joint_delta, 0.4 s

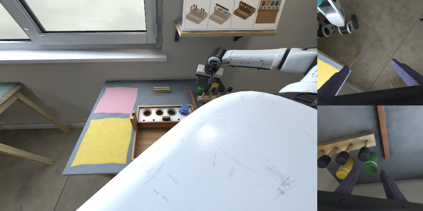R joints 79 101 -96 103 -117 64 -106, 352 -653 94, 20 -38 -90, 88 47 0, 62. L joints -9 110 21 121 112 -89 36, 341 371 262, 0 0 -100, 0 100 0, 128. Torso joints 345. Base. Head -42 50. Camera 127 -52 550, 48 -43 -77, -67 -74 0

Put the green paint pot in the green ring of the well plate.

R475478473469486449519500 B500500500
